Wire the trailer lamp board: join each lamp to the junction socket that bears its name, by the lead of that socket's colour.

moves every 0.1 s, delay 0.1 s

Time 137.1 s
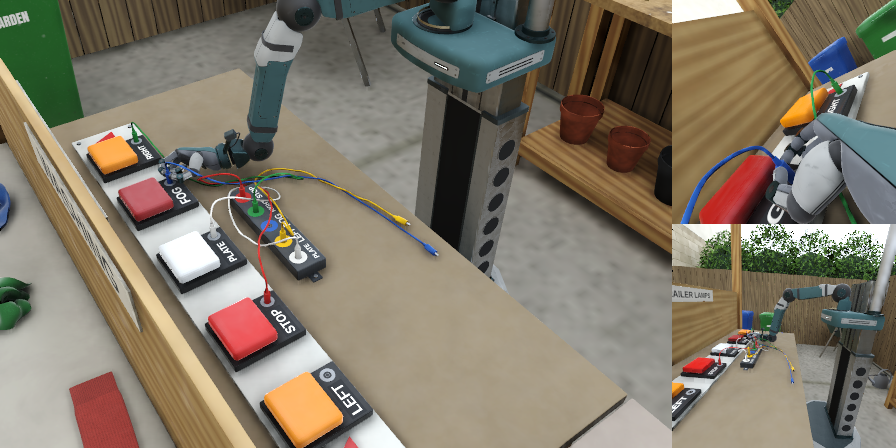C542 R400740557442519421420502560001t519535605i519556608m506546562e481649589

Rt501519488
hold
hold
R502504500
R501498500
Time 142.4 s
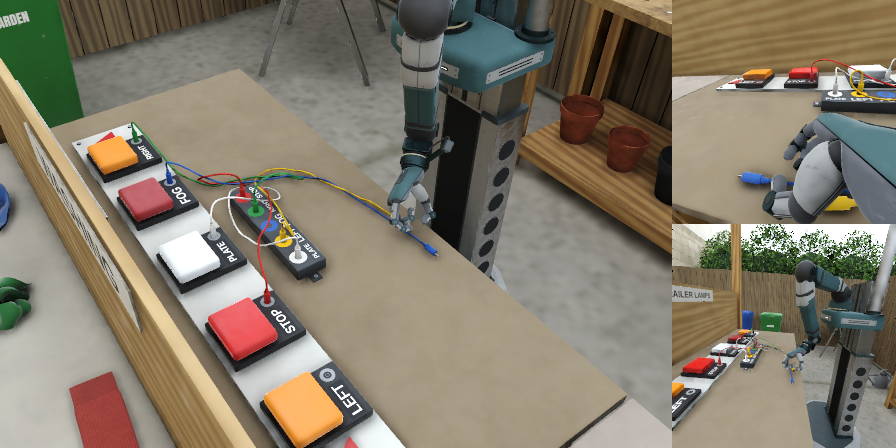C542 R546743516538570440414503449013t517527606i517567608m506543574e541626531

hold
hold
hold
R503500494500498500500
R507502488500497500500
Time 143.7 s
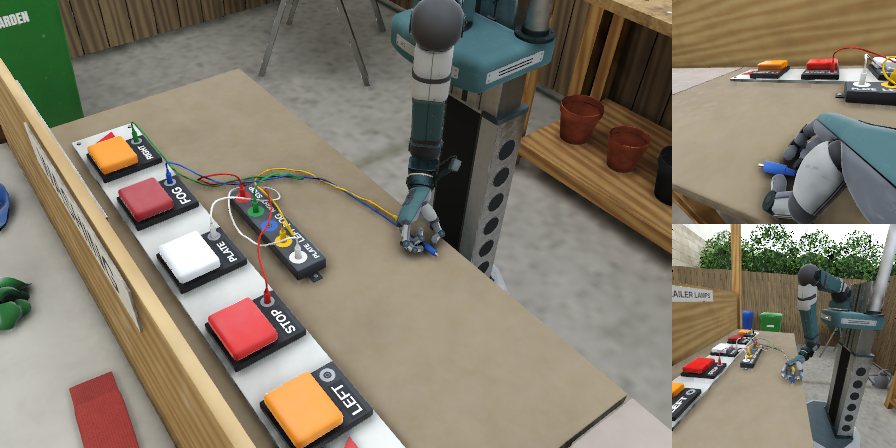C542 R552751508542571444418504443013t517527606i517567608m506543574e547630529

hold
Rt501504500i501495500
hold
Ri501495500
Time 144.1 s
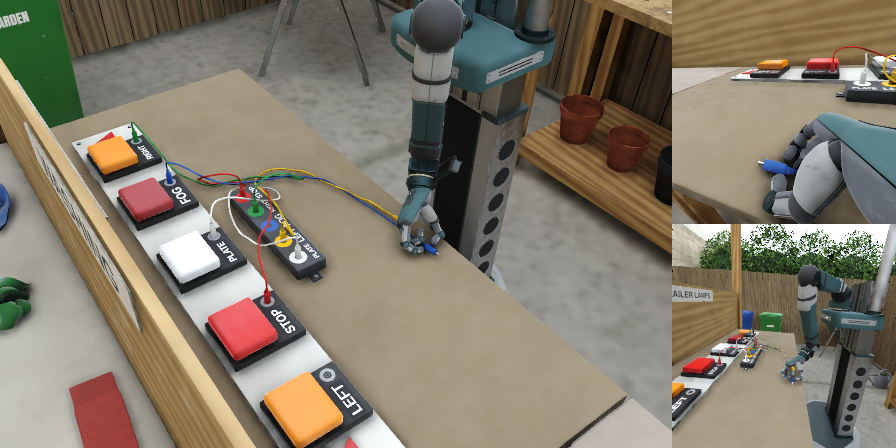C542 R552751508542571444418504443012t517528606i517566608m506543574e547631529

Rt500502500i500495500
Rt500502500i500495500
Rt499498500i500495500
Rt500496500i501495500
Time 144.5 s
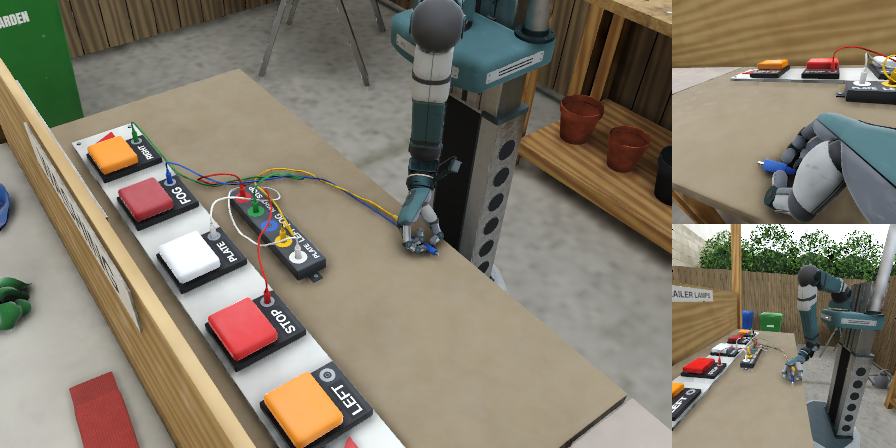C542 R552751508542571444418504443004t518532606i518560608m506543574e547631529

Ri501495500
Rt500502500i500498499
Rt501511497i501493496m500500498
Rt502519492i503487490m500500497
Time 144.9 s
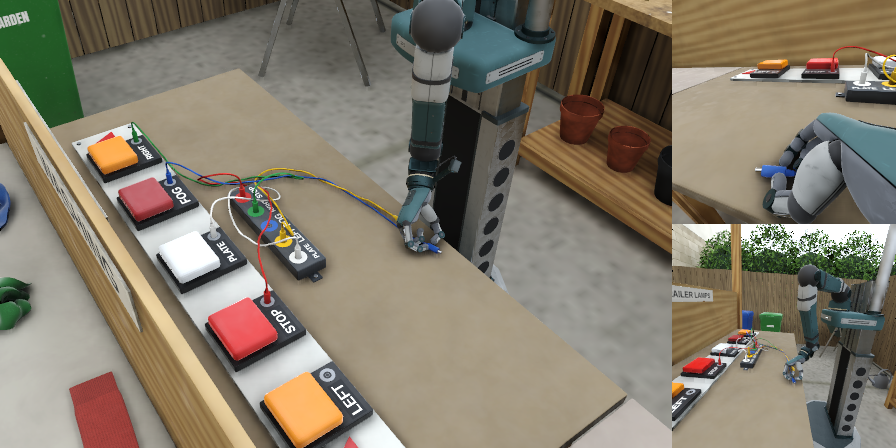C542 R552751508542571444418504443005t518529606i519555608m506543574e547631529

Rt503523487i505481486m500500497
Rt502523486m500500497
Rt502524485i505480486m500500497
Rm500500497
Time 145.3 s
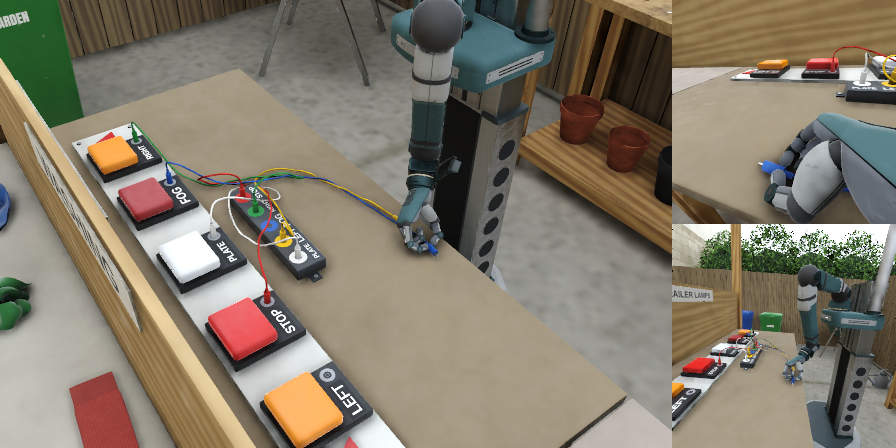C542 R552751508542571444418504443002t519532608i519555608m507543571e547631529

Ri505480485m500500497
hold
R500495500500499502500t502523484m500500497
R499486500501497504500
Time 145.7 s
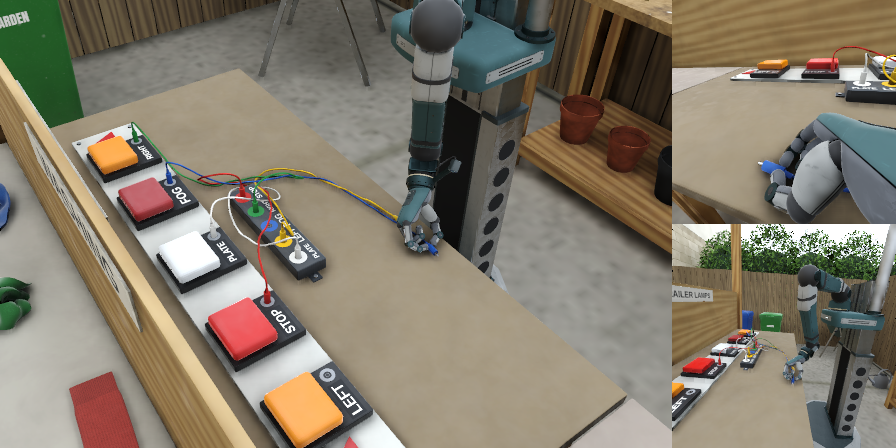C542 R552751508542571444418504443002t519533608i519555608m507543567e547631529

R498475499502495508500m500500497
R495464498502493511500
R488454498503492515500
R479448497505491519500m500501499
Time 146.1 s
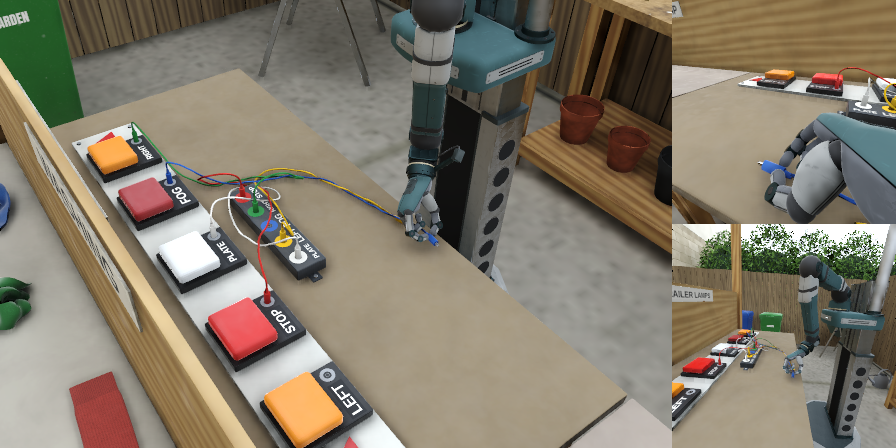C542 R550741508538577448422496437001t519533608i519555608m507543564e546619532

R469448496506492520500
R461454496506494520500
R454461498507494520500
R449467500509495521500
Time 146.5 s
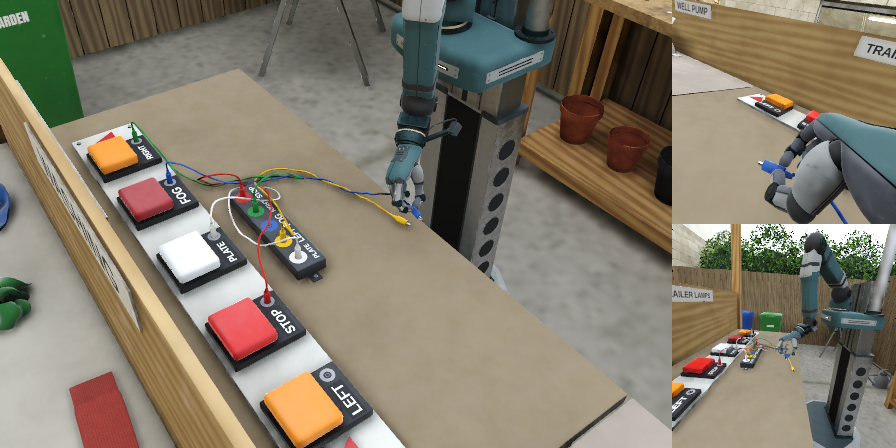C542 R537720506520589458434480428002t519533608i519555608m507544563e542592546

R447475505510494522500
R446483509511493522500
R446491512512493522500
R446497515513493521500
